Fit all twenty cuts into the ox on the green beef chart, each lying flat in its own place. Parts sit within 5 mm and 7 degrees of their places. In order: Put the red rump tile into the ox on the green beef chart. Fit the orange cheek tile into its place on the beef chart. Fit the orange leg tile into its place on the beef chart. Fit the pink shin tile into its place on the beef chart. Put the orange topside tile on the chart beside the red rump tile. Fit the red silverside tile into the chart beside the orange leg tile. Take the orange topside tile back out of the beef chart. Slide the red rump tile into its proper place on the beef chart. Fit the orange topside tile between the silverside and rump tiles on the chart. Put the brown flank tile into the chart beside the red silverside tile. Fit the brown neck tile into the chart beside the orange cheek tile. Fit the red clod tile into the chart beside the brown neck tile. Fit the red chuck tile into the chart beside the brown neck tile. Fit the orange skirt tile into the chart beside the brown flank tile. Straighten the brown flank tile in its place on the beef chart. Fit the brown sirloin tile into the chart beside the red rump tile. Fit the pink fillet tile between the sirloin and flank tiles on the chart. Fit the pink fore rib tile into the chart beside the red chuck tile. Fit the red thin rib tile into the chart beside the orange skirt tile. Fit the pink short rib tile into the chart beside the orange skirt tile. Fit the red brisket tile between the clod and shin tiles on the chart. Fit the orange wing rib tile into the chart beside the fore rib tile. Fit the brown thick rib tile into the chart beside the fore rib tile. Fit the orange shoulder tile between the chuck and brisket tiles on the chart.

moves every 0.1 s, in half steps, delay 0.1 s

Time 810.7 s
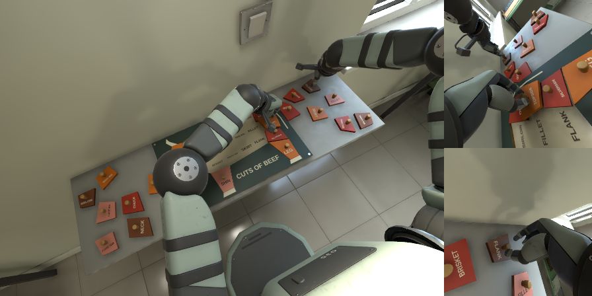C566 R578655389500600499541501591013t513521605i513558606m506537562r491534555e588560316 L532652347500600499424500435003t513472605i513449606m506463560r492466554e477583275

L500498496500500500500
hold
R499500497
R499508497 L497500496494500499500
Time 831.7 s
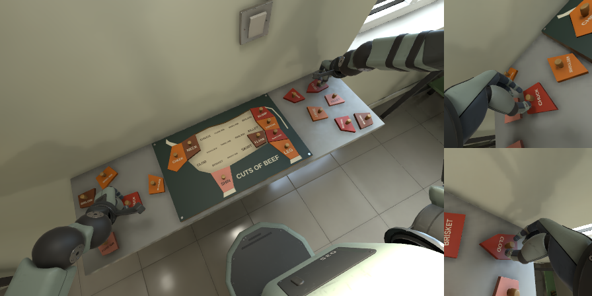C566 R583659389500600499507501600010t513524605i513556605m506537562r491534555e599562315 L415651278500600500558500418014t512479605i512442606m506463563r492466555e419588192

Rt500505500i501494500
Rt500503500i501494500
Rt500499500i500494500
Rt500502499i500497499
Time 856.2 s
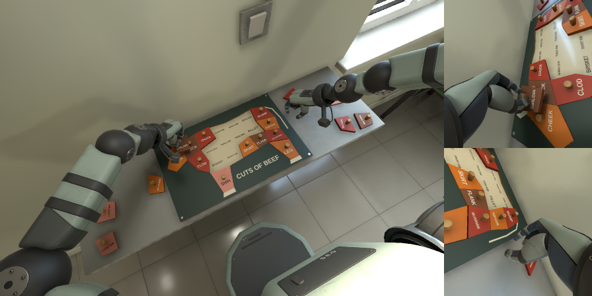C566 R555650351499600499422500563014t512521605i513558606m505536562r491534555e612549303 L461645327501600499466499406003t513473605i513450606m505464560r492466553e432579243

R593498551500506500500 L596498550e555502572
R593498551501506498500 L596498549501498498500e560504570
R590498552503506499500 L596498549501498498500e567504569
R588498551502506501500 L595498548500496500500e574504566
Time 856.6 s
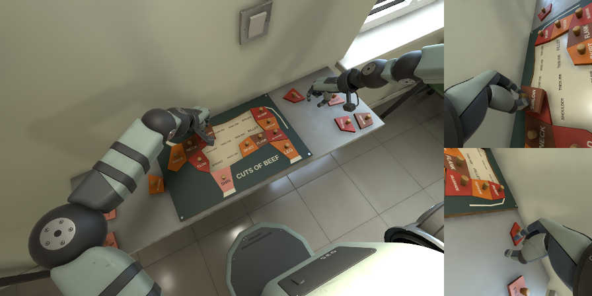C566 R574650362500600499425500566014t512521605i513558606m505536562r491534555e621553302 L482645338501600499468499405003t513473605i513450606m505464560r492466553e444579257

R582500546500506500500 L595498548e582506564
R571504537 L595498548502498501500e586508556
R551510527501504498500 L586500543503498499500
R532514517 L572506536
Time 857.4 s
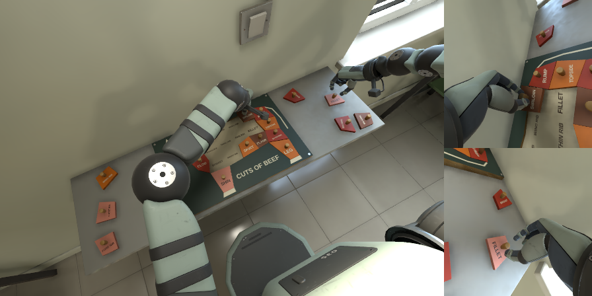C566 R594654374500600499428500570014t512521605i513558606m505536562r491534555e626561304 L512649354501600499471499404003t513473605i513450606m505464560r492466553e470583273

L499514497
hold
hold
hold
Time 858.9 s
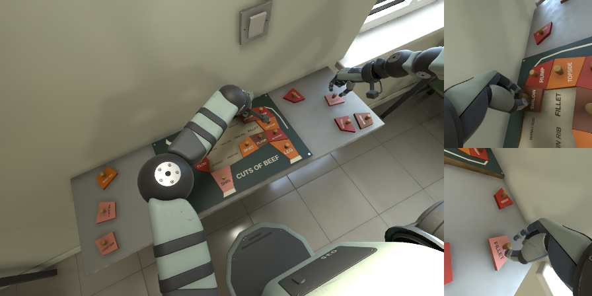C566 R594657374500600500428500570013t512521605i513558606m505536562r491534555e626562305 L512652354501600500469500405003t513473605i513450606m505464560r492466553e470584273

R499518497 L499502497
R499510497t500506500i500493500 L500506496
Rt500506500i501493500 L500508496
Rt500505500i501493500 L499508497
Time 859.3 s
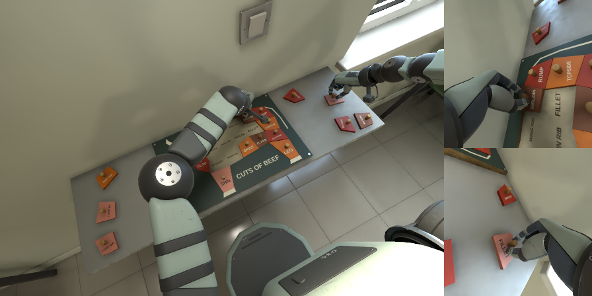C566 R594660374500600500428500570004t512527605i513551606m505537562r491534555e626564306 L513653354501600499468500405003t513473605i513450606m505464560r492466553e470584273

Rt501502499i501496499 L498508499t501498499
Rt501503499i501496498m500500499r500500499 L500508500t500499500i500501500
Rm500500498r500500498 L502504501t500501500i500499500
L500500500
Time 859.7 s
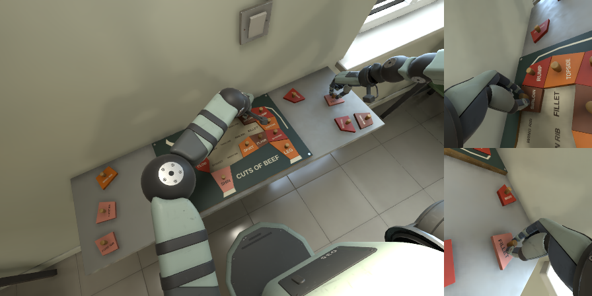C566 R594659374500600500428500570003t513527605i513549606m505537562r491534555e626564306 L513655355501600499468500405004t513473605i513450606m505464560r492466553e470586274

Rm500500498 Lt500501500i500499500
Lt500501500i500498500
Lt500503500i499496500
Lt500506500i499493500m500500501r500500501
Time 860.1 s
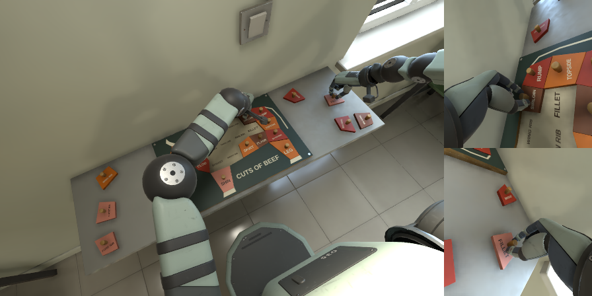C566 R594659374500600500428500570003t513527605i514549606m505537560r491534554e626564306 L513655355501600499468500405006t513475605i513448606m505464560r492466553e471586274

Lt500504500
Lm500500502r500500502
hold
R498482495 L500488496
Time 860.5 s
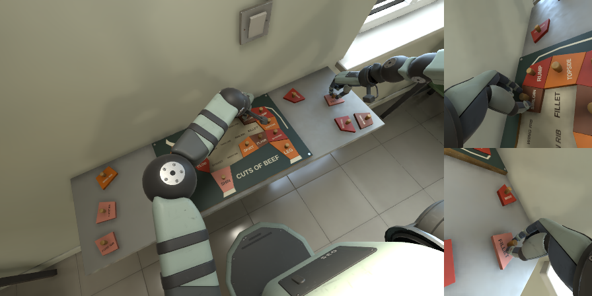C566 R594659374500600500428500570003t513527605i514549606m505537560r491534554e626564306 L513655355501600499468500405013t513479605i512442606m505464562r492466555e471586274

R498460495 L500472496
R490448493 L498464495
R477448488 L494466490500502500500
R460460481e491476491 L484476483
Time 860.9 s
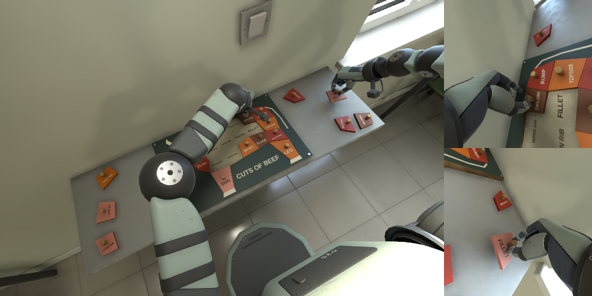C566 R593652373500600500428500570003t513527605i514549606m505537560r491534554e626560303 L513650355501600500468500405013t513479605i512442606m505464562r492466555e470583274

R439472475 L472486472e461496484
R422486468498498499500 L456492459
R409494463 L443496445500502500500
R402496459500498500500 L432498432
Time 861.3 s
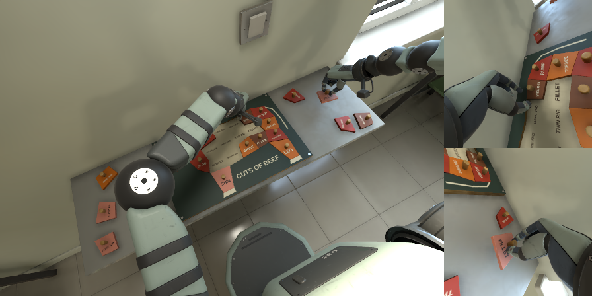C566 R577647367500600499428501569003t513527605i514549606m505537560r491534554e620553302 L504647347500600500467500406013t513479605i512442606m505464562r492466555e458580268

R401498457 L426498425500502500500
R401498457 L424498421498502499500
R402498459 L424498421e425502433
R402498459500498500500 L424500421500502500500e426508425
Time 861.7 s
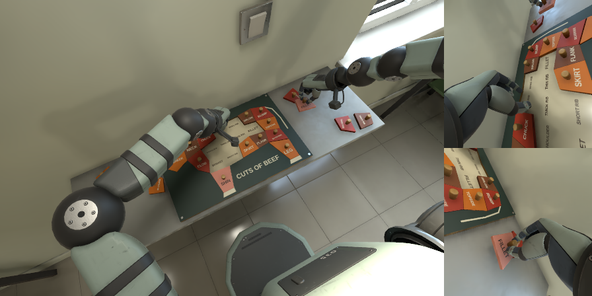C566 R556647359500600500427500569003t513527605i514549606m505537560r491534554e609549304 L488647332501600500466500406013t513479605i512442606m505464562r492466555e441579254

R402498459 L423500423e432506419
R402498459 L423498423498502499500e440504416
R402498459 L423498423498502499500
R405500461500498500500 L424498421
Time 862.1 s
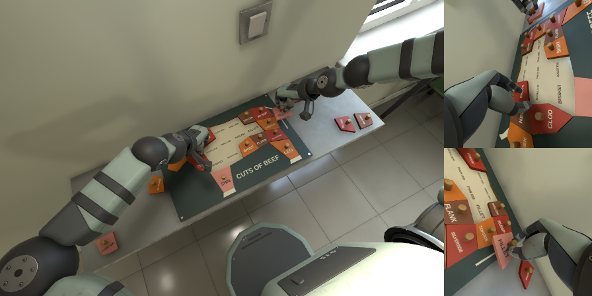C566 R538647352501600499427501568003t513527605i514549606m505537560r491534554e598547306 L474647318501600500465500406013t513479605i512442606m505464562r492466555e430579241

R411498462 L423498423500502500500
R426500470 L425498424500504500500
R443504475 L425498424
R463510485 L426498425e482522409
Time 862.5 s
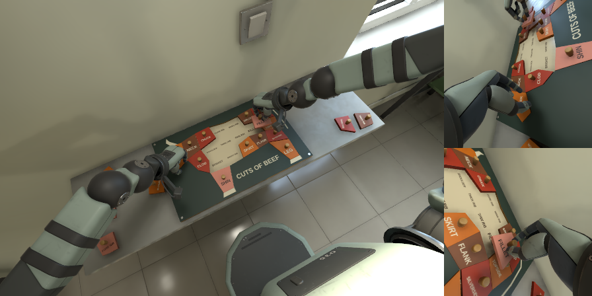C566 R519648344501600499426501567003t513527605i514549606m505537560r491534554e580546306 L455647300501600500463500407013t513479605i512442606m505464562r492466555e420582215

R482518491 L426498425499502502500
R495524497 L427498423
R500526500500498500500 L426498425497502501500
R503520499 L426498425498502499500
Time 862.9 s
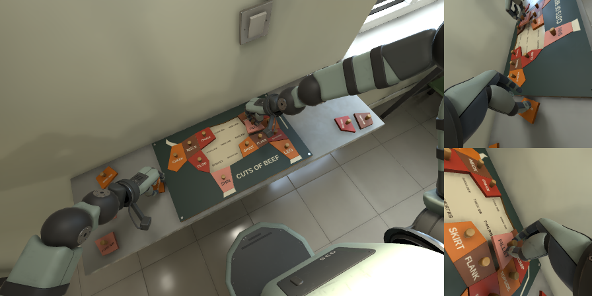C566 R516652343501600499426501567003t513527605i514549606m505537560r491534554e577548307 L441647286500600500462500408013t513479605i512442606m505464562r492466555e419585200

L426498425500502500500
L425498424
L426498425499502502500
L426496425
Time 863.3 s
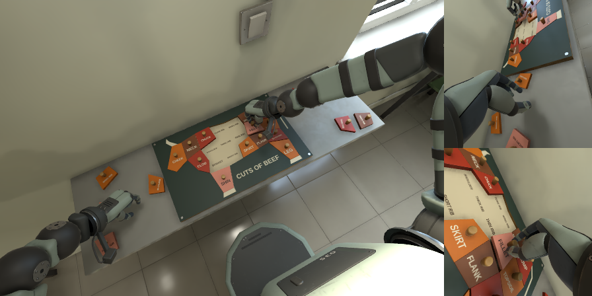C566 R516654343501600499426501567003t513527605i514549606m505537560r491534554e576550308 L423647269500600500461500408013t513479605i512442606m505464562r492466555e422592182

L426498425499502502500
L431500430
L438500438500502500500
L454506451
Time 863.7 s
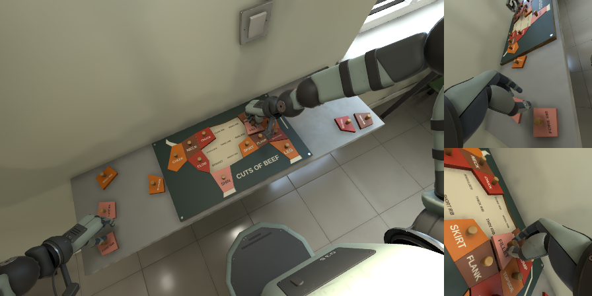C566 R516654343501600499426501567003t513527605i514549606m505537560r491534554e576550308 L408647254500600500460500409013t513479605i512442606m505464562r492466555e424595175

L469514465499502502500
L482518479
L493518492
L499512497
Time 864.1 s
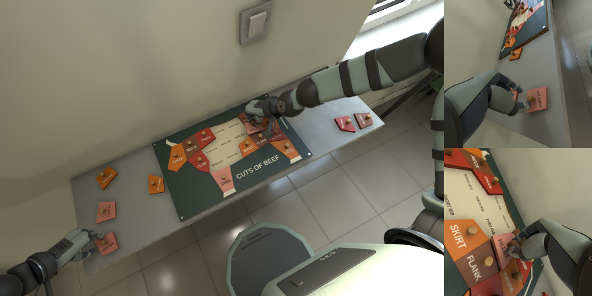C566 R516654343501600499426501567003t513527605i514549606m505537560r491534554e576550308 L402651249500600500459500409013t513479605i512442606m505464562r492466555e424596174

hold
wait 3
L504498500
R506500501 L506498501
L506498501
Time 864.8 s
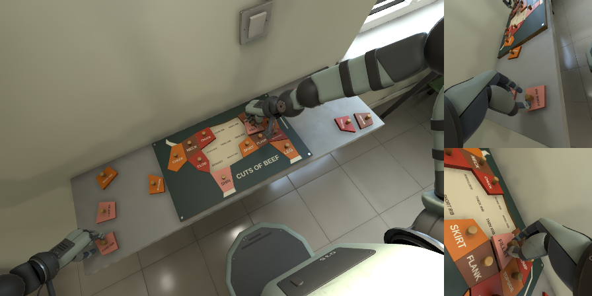C566 R516654343501600499426501567003t513527605i514549606m505537560r491534554e576550308 L402651249499600500459499409013t513479605i512442606m505464562r492466555e424596174

hold
hold
R502500501496502498500 L504510502
R502504501493502496500 L504522505t500497500i500504500
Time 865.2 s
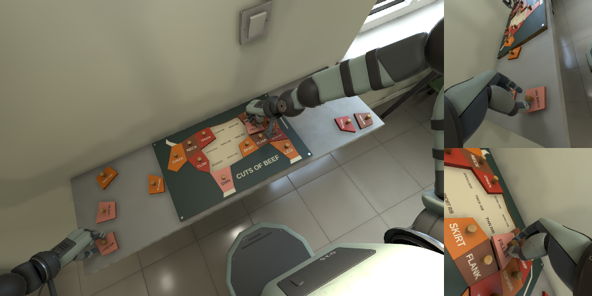C566 R517654343501600499426502567003t513527605i514549606m505537560r491534554e576550308 L403651250499600500459499409013t513479605i512442606m505464562r492466555e424596174

R502506501 L504526502t500494500i501507500
R502508501 L503522499501500498500t500494500i501507500
R503510499498500499500 Lt500494500i501508500
R503510499t500503499i500498499 L503502499t500495500i501507500
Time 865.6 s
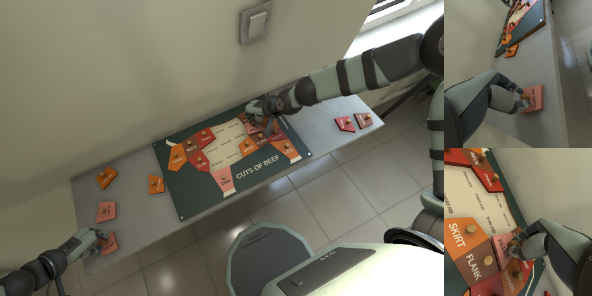C566 R517656343503600496426505567003t513527605i514549606m505537560r491534554e575552309 L403657250500600500459500409005t513474605i513448606m505464562r492466555e424596175

R503508499t500501500i500499500 L503498499t500495500i501507500
R503504499t500499500i500501500 Lt500497499i500504498
R503502499 Lm500500499r500500499
R503500499t500499500i500501500 Lm500500498
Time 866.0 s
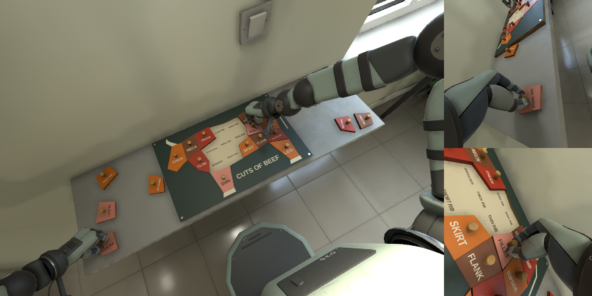C566 R517657343503600495426506567004t513527605i513550606m505537560r491534554e575552309 L403657250500600500459500409003t513472605i514451607m505464562r492466555e424596175

Rt500499500i500501500 Lr500500498
Rt500497500i499504500
Rt500494500i499508500m500500501r500500501
Ri499510499m500500502
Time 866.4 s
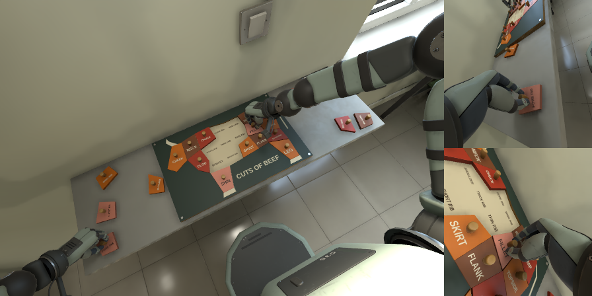C566 R517658343503600495426506567009t513524605i513553606m506537560r491534554e575552309 L403657250500600500459500409003t513473605i513451606m505463560r492466553e424596175

Rt500497499i499509499
Rr500500501
R503494499i500499500 L503490499
R503480499m500500501 L504470500
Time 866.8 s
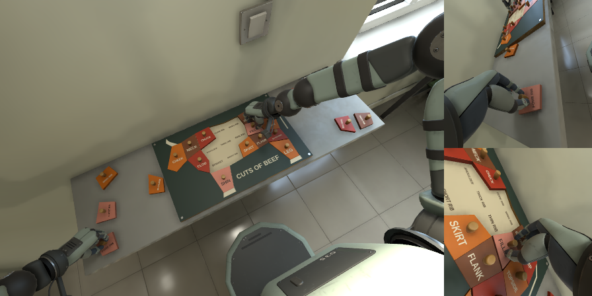C566 R517657343503600495426506567016t513521604i512561605m506537562r491534555e575552309 L403656250500600500459500409003t513473605i513451606m505464560r492466553e424596175

R504468497 L507452504
R504466497 L514448512499502502500
R505472498500502500500e513488493 L525456525500504500500
R509482500500506500500e512492495 L542468540500504500500
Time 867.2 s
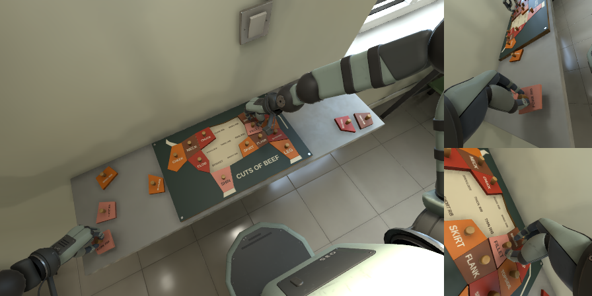C566 R517651343503600495427506568014t513521604i513559605m506537562r491534555e577549307 L405647253500600500458500409003t513473605i513451606m505464560r492466553e424595176

R518490500501512503500 L554480556500504500500
R537494499501524503500 L564490568500504500500
R557498499502534501500 L572496574500504500500
R581498500502542501500 L577498577500506500500
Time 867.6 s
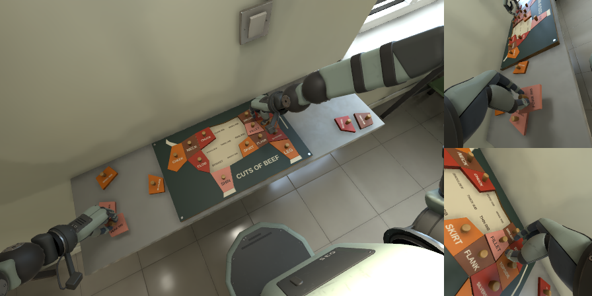C566 R522650343502600495436505576014t513521604i513559605m506537562r491534555e579547306 L416645264500600499455500411003t513473605i513451605m505464560r492466553e422592180

R599498500500548500500 L575498576
R608498501500548500500 L575498576500504500500e489480569
R613500501503548499500 L574498578500504500500
R615500500503550499500 L574500578500504500500
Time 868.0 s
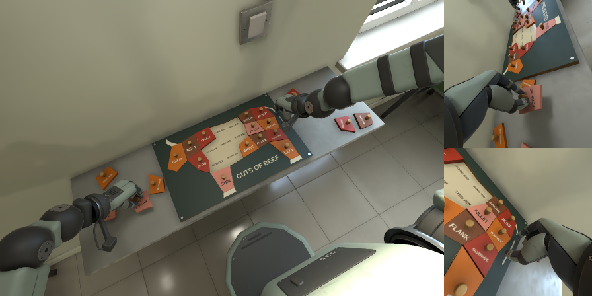C566 R545650344500600496468504595014t513521604i513558605m506537562r491534555e589542303 L433645283500600499452499412003t513473605i513451605m505464560r492466553e419586196

R615500500503550499500 L573498577502504501500
R615500500500548500500 L574498575502504501500
R614500499500548500500 L575498576500504500500
R615498500501548498500 L574498578500504500500
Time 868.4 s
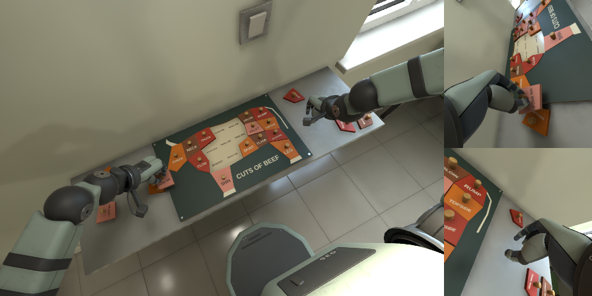C566 R569650344499600497504503600014t513521604i513558605m506537562r491534555e597540300 L449645299500600499449499414003t513473605i513451605m505464560r492466553e420582214

R614498499504548497500 L572498579500504500500e523494594
R607500498503548499500 L573498577500504500500
R598498499501548498500 L574498575502506501500
R580498499501544498500 L573496577
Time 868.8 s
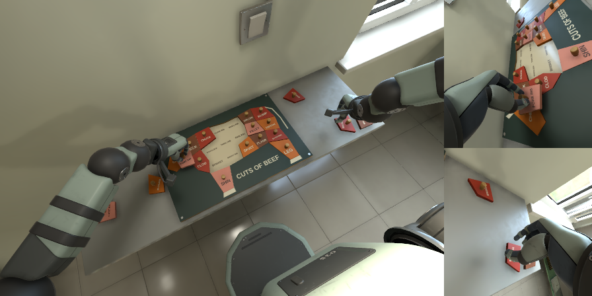C566 R591650344499600498538502592014t513521604i513558605m506537562r491534555e604540297 L464645316500600498446498416003t513473605i513451605m505464560r492466553e426580234

R559498500501536498500 L571498576502504501500
R535502498501524498500 L571498576501504498500
R519506499501514498500 L570500573500504500500e561510582
R508512497 L562502567500504500500
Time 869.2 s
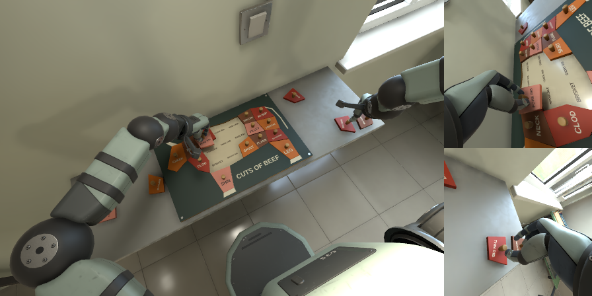C566 R600650345500600499555501583014t513521604i513558605m506537562r491534555e603541298 L479645332500600498444499417003t513473605i513451605m505464560r492466553e438579252

R501516498500502500500 L552508555500504500500
R499518497e500518518 L537516537502504501500
R499514497 L525524522
L511526510503502499500
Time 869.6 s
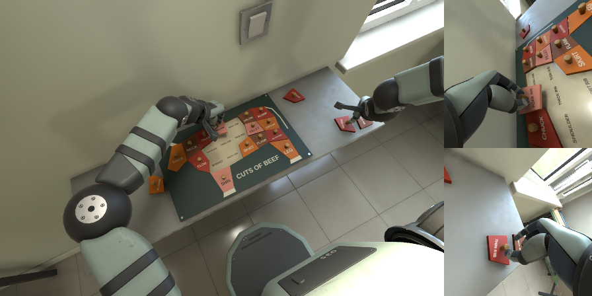C566 R600654345500600499556501583014t513521604i513558605m506537562r491534555e603543301 L488649341499600498442498419003t513473605i513451605m505464560r492466553e447582261

R497500496 L504520502
L497512496
hold
hold
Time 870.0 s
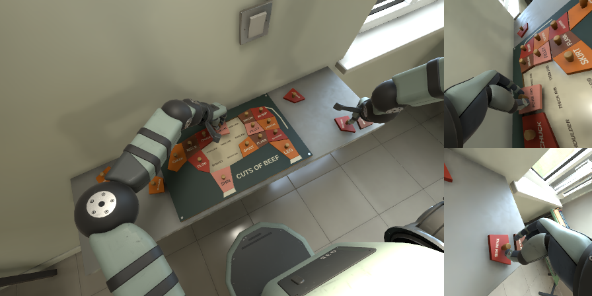C566 R600654345500600499556501583014t513521604i513558605m506537562r491534555e603543301 L489652342500600499441499419003t513473605i513451605m505464560r492466553e448584262

hold
hold
L497498496
R497498496 L496498495
R496498495 L496498495
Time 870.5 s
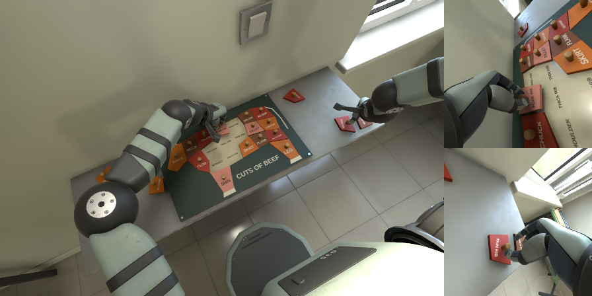C566 R600654345500600499556501583014t513521604i513558605m506537562r491534555e603543301 L488652342500600499441499419003t513473605i513451605m505464560r492466553e447584261

hold
R499498497
hold
R501500498 L499498497499500502500
R500508496 L501502498495500504500
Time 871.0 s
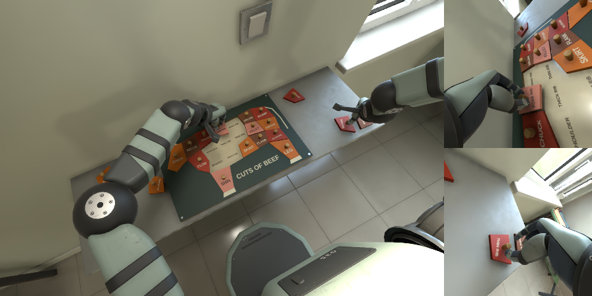C566 R600654344500600499556501583014t513521604i513558605m506537562r491534555e603544302 L488652342500600499441499419003t513473605i513451605m505464560r492466553e447584261

R500520496 L503504499494500506500
R500524496t500504500i500497500 L503508499
R501520498 L501508498
R499510497i500496500 L499510497
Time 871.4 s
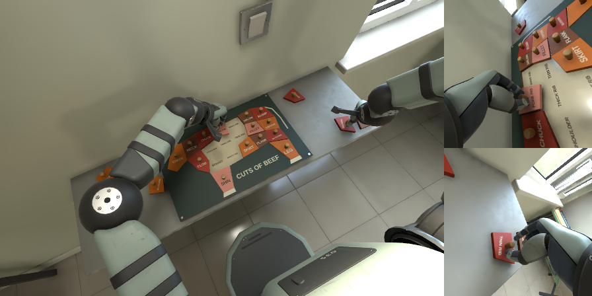C566 R600659344500600499556501583012t513522604i513557605m506537562r491534555e602547305 L488653342497600496441495419003t513473605i513451605m505464560r492466553e450583263

Rt500503500i500496500 L497508496t500498499i500502499
Rt500503500 L495506497t500499500i500501500
Rt500503500i500496500 L494504499t500501500i500499500
Rt500503500i501496500
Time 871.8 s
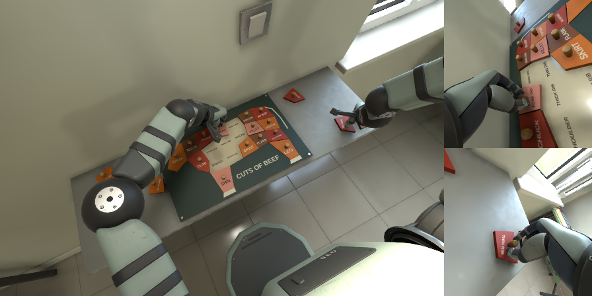C566 R600660344500600499556501583006t513526604i513553605m506537562r491534555e602547305 L488655342497600496441495419004t513473605i513450606m505464560r492466553e450584263

Rt500503500 Lt500501500i500499500
Rt500504500i501496500 Lt500501500i500499500
Rt500501500i500499500 Lt500503500i499497500
Rm500500499r500500499 Lt500506500i499493500m500500501r500500501
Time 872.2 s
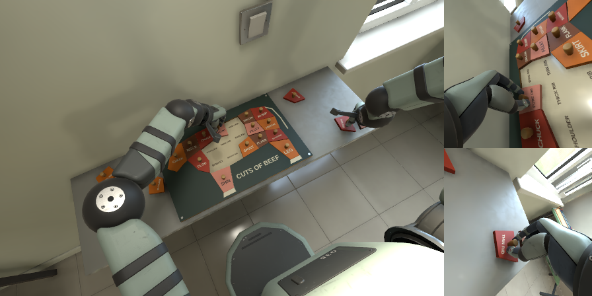C566 R600660344500600499556501583003t513528605i514551606m506537563r491534555e602547305 L488655342497600496441495419006t512475605i513449606m505464560r492466553e450584263

Rm500500498 Lt500504500
Rt500503499i500497499r500500498 Li500495500m500500502r500500502
Rm500500498
hold
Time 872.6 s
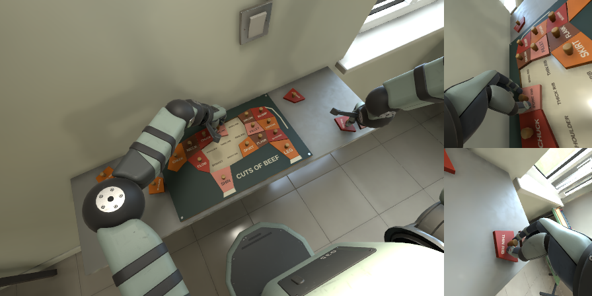C566 R600660344500600499556501583003t513528604i513551605m506537561r491534554e602547305 L488655342497600496441495419013t512479605i513443606m505464562r492466554e450584263

R499482497500498500500 L499488497
R497458496500494500500 L499472497
R488448496501486498500 L498464495500498500500
R476450494501476498500 L494466490500494500500
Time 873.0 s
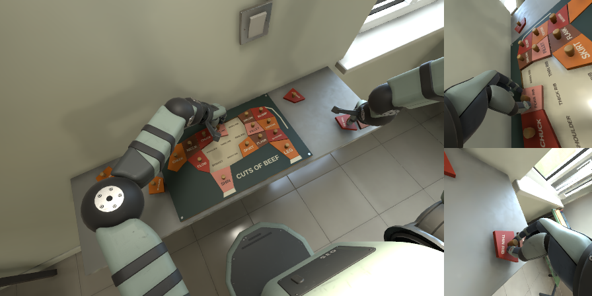C566 R599654344500600499553501584003t513528604i513551605m506537560r491534553e603542300 L488652343497600496441495419013t512479605i513443606m505463562r492466555e450582263

R454462494500462500500 L481476481500486500500
R433474494499450502500 L467486473500478500500
R414486491500446500500e507498495 L449494460501472498500
R399494490500444500500 L431496446501466498500e440504443
